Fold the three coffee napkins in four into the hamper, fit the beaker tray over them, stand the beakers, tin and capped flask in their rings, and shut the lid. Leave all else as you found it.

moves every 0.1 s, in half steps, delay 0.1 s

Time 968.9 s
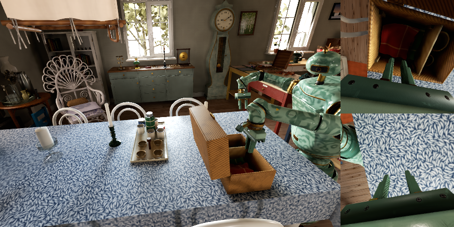C526 R646641550503593463400500491040e702589613 L591628404500600500490500599018e657580375

hold
R500488500500514500540 L502492510500500506540
R500478500498528502500 L503484520498502510540
R500472500496532502500 L505480522499502512524
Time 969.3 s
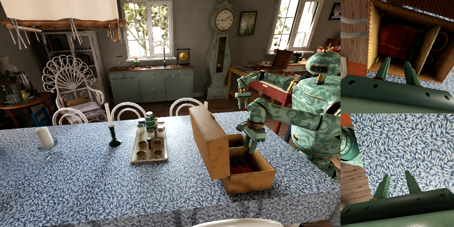C526 R645640550501593463400500498054e703589613 L591628405498600500490500599052e657580374

R500472500496532500500 L505482524499502512500
R498474500498534500500 L505482524499502512500
R498474500498534502500 L505482522501500512500
R500474500496532502500 L505482522501500512500
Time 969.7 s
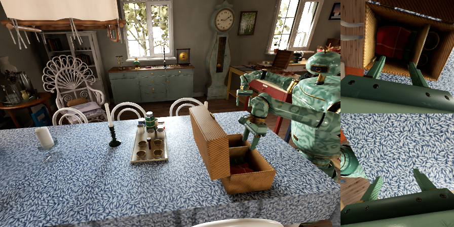C526 R645633550489592462403499526080e708586615 L592624410488599499491500600060e659578372

R500474500498532500500 L505482522499502512500
R498474502498534500500 L503482522499502512500
R498474502498534502500e518484505 L505482522499502512500
R500474502496532502500 L505482522499502512500
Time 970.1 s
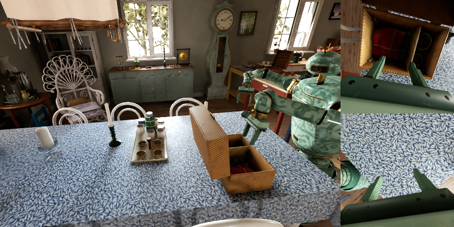C526 R644629551480591464411499546080e711585616 L592620414480598499492500600060e660577372

R500474500496532500500 L505480524499500512500
R498474502498532500500 L505480524501500512500
R498474502498532502500 L507482522501502512500
R498478498498534502500 L519488521499502512500
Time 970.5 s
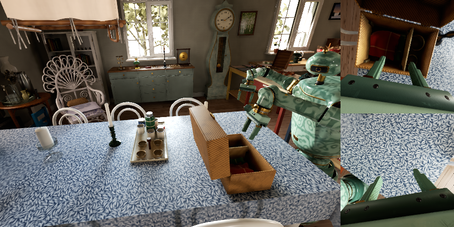C526 R644623551471590468425500566080e714582616 L593617419471596498493500600060e661576371

R498482494498532502500 L529490521499500512500
R498488496500520502500 L521494513
R500496498 L508498506
L502500502
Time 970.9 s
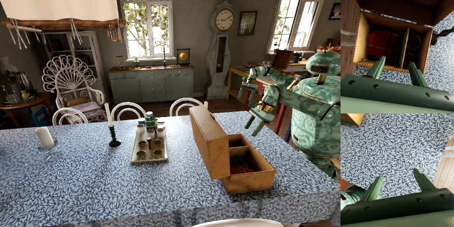C526 R643620550464589473439499579080e714579616 L597615423465594498493500600060e663575370

hold
hold
hold
R498492498500514500500 L516496509500500504500e508488498
R496486494498530502500 L533492521498500510500e514490491
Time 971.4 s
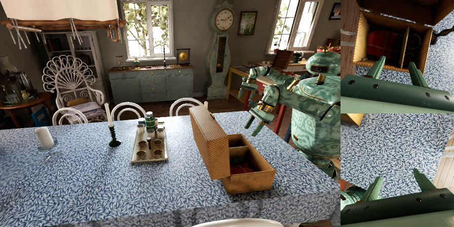C526 R643620550464590474440499580080e714579616 L597615423465594498493500600060e663575370

R498482492498534504500e494476492 L539490524499498512500e514492491
R498482494500534504500 L537492522499498512500
R496480494500534502500 L537490522498500510500
R498482494498534502500 L539492522498500510500
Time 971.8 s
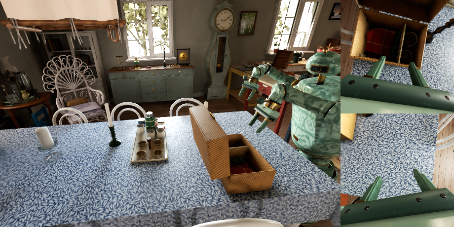C526 R642616549456589484465499594080e712573613 L607613429456590496492500600060e666573368

R496484494498534504500 L539492524500500510500
R498484494500534504500 L539490524500500510500
R498482494500534502500 L539490524499500512500
R498482494498534502500 L539492524499498512500
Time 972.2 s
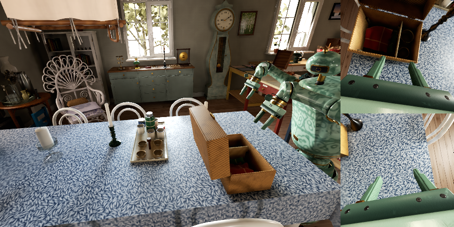C526 R641613548452588494487499599080e709569611 L614611433450586496492500600060e667571368

R498482496498536504500 L539492524500498510500
R498482496500532504500 L535490522500500508500
R500488496500520502500 L523494513498500506500
R500496498
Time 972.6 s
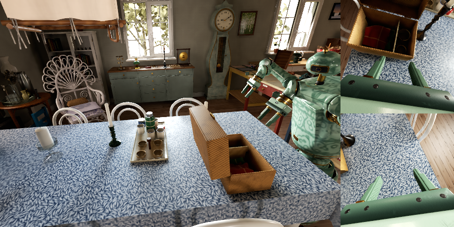C526 R641609546450586506512500599080e706560605 L622609438442582495491500600060e667566370

hold
hold
hold
B500497501
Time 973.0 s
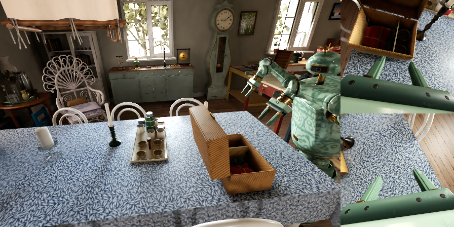C526 R641609547450587506512500599080e706560605 L622610438443582495491500600060e667566370

B499491503
B498485505
R502500504500500500500 B498479506
B497473508
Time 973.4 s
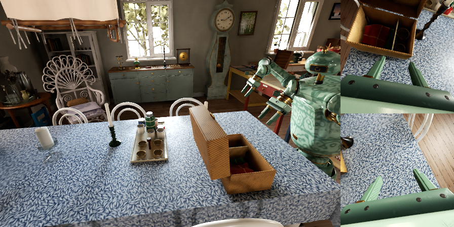C526 R641609550450587505511500599080e706560608 L623610441443582494490500600060e669566373

B497467510
B496462512
R502498502 B496457514
B495453515
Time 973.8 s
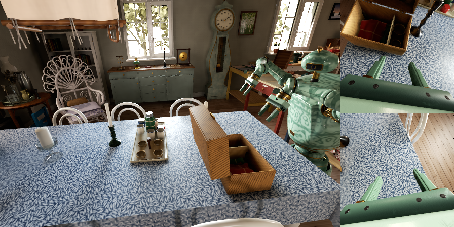C526 R643610561450587504508500600080e705560620 L628610451443582492487500599060e676566383

B495449516
B495445517
B495441518
B494439519
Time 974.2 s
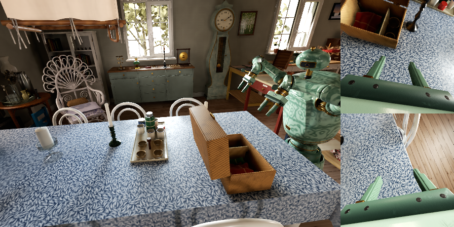C526 R645609577450587502503500600080e704560638 L636610467443582489482500598060e686566401

B494438519
B494437519
B494436520
B494436520
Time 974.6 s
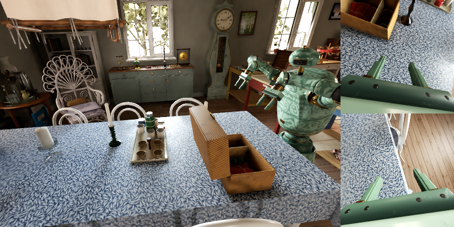C526 R646609596450587499497500600080e702560661 L643610486444582486476500597060e697566423

B494437519
B494439519
B495441519
B495443518
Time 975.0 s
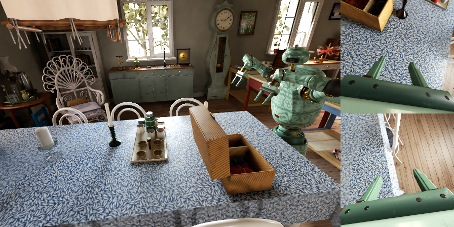C526 R646609616450587496491500600080e698560684 L650610506445582483471500596060e707566446

B495446516
B495450515
B496455514
B496460513
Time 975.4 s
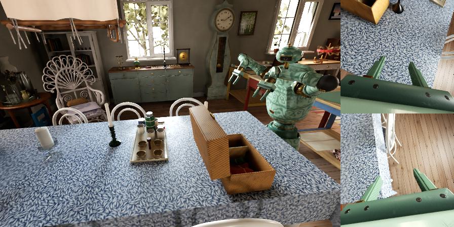C526 R645610633450587493486500599080e694560703 L654610523446582480466500594060e715566466

B496465511
B497470509
R502498498 B498475507
B498482506
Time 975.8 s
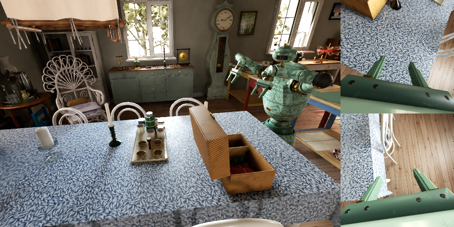C526 R644609643451587492483500599080e690560716 L657609534446582478463500593060e719566480

B499489504
B499494502
B500496503
B501493509
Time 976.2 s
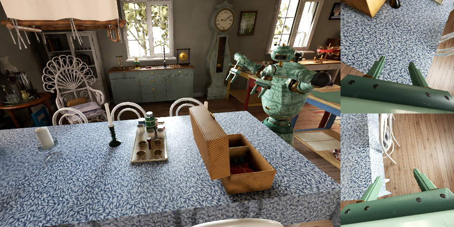C526 R644609646451587491482500598080e689560721 L657610537447582478462500593060e721566485

B502487516
B502480524
B503474532
B504468539
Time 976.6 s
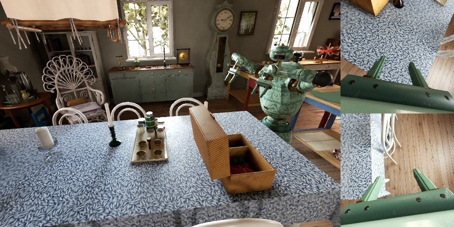C526 R640609645451587488477500597080e683560722 L660610537448582475457500590060e725566488

B505462546
B506456553
B507452559
B508448564
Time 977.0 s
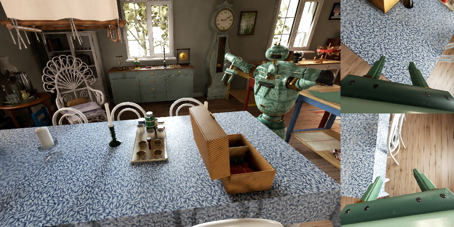C526 R631609641454587480461500592080e658560724 L669610538453582467442500582060e742566501

B509443568
B510439573
B510437577
B511435580
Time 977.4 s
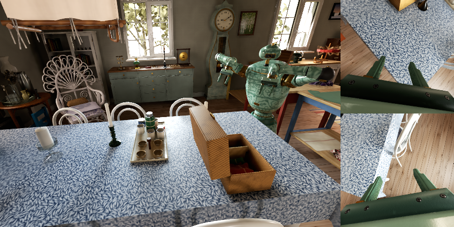C526 R620609634459587471442500581080e629560721 L679610542461582457426500568060e759566522

B512432582
B512431583
B511431584
B512431584
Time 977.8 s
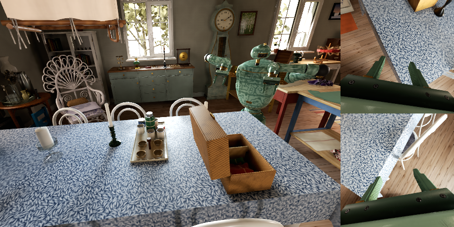C526 R610609624468587462424500564080e597560710 L690610548473582449412500547060e772566549

B512431584
B511432583
B511434580
B511436577
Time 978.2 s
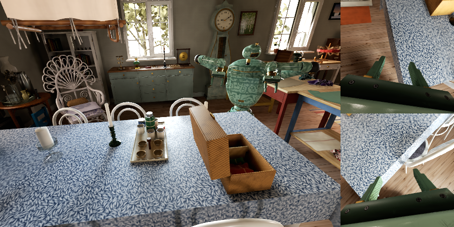C526 R603610612477587456411500546080e575560696 L698610556485582444404500527060e777566571

B510439574
B509442570
B508446565
B507450560
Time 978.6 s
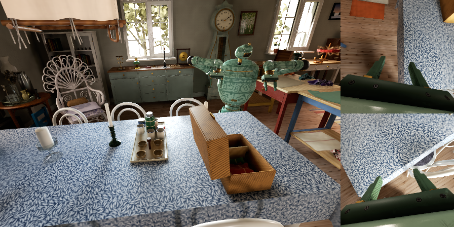C526 R599609600487587452403500526080e553560675 L703610566497582442400500505060e778566598

B507455554
B506461548
B504466541
B503472534
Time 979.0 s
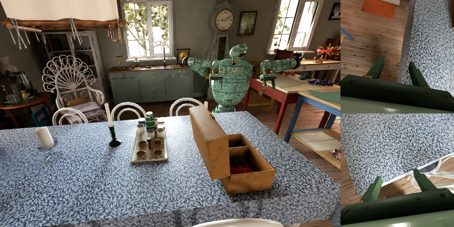C526 R598610591495587450401500511080e540560657 L706610573506582443401500490060e775566618

B503478527
B502484519
B501491511
hold
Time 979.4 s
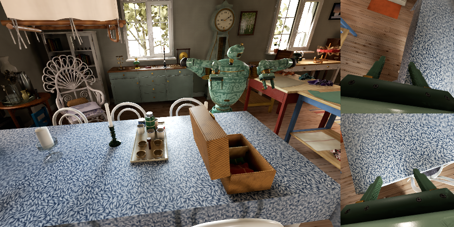C526 R598610586498587450400500503080e534560647 L707610577510582443402500483060e772566627

hold
hold
hold
hold
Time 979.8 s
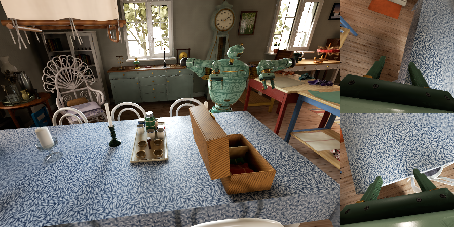C526 R598609586498587450400500503080e534560646 L707610577511582443402500482060e771566628

hold
B500499500
B500496501
B500491501
B501484502
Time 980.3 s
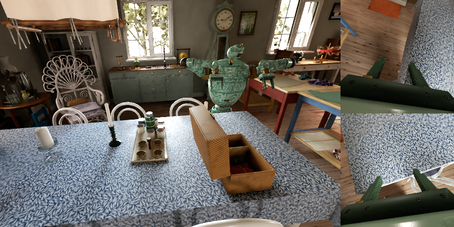C526 R597609586498587450400500503080e533560646 L707610577510582443402500482060e771566628

B501477503
B501472504
B501466505
B502461506
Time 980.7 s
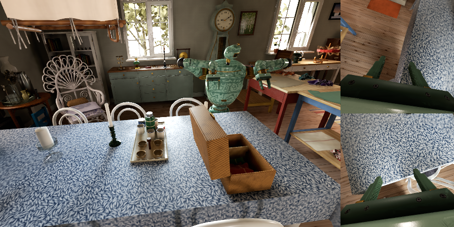C526 R588609586499587450400500502080e521560645 L697610578511582443402500481060e759566630

B502456506
B502451507
B502446508
B502442508
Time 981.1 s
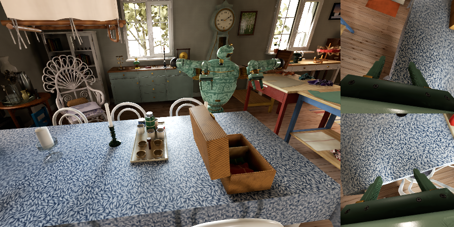C526 R573609585500587450400500500080e507560643 L683610579512582444402500480060e745566632

B502439508
B503436509
B503434510
B503432510
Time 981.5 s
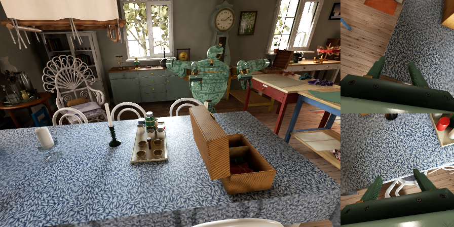C526 R550609585501587450400500498080e483560641 L660610581513582444403500477060e721566636

B503431509
B503431509
B503431510
B503431510
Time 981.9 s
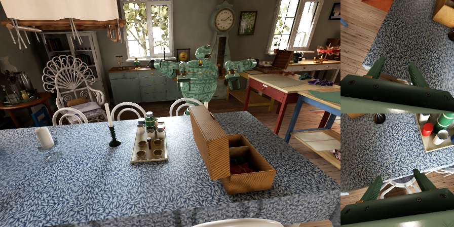C526 R521609582503587450400500494080e449560635 L631610582515582444403500474060e687566639

B503432510
B503433509
B502435509
B502439509
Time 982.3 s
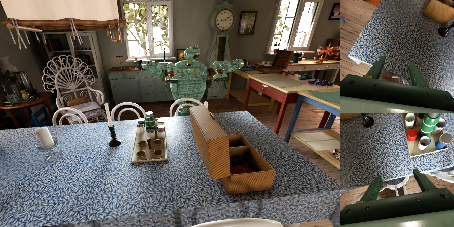C526 R498609580504587450400500492080e428560632 L608610583517582445404500471060e666566641

B502442508
B502446507
B502450507
B502454506
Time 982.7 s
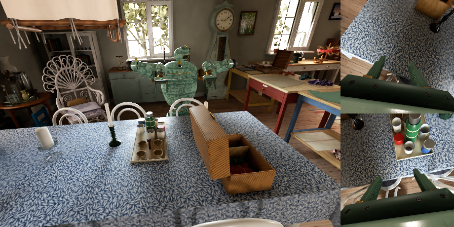C526 R476609577505587450401500489080e405560627 L586610583518582445405500469060e642566642

B502459506
B502465505
B501471504
B501477503
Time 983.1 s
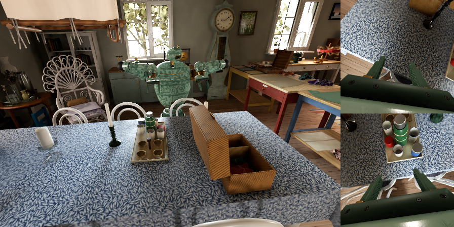C526 R459610574506587450401500488080e386560623 L569610582519582446406500467060e623566642

B500483502
B500489502
hold
hold
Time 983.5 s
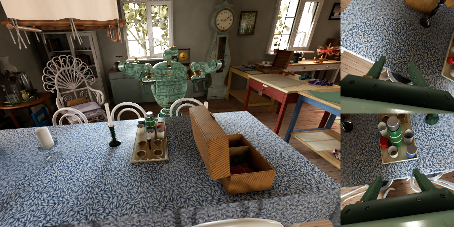C526 R453609573507587450401500487080e381560622 L563610582520582446406500467060e618566643

hold
hold
hold
R509522478
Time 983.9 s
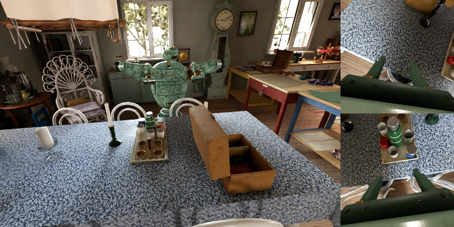C526 R454609573507587450401500487080e381560622 L563610582519582446406500467060e618566643

R516544455500502500500
R520554445500504500500
R520552445
R520552447
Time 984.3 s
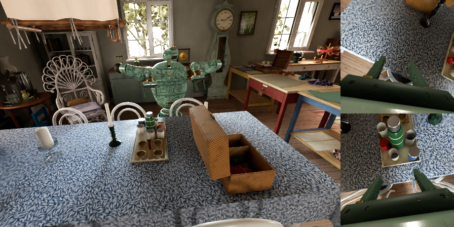C526 R456617565505587451401500488080e385563615 L563610582520582446406500467060e618566643

R520552445498502498500
R520552445
R518554445500502500500
R514562447500502500500
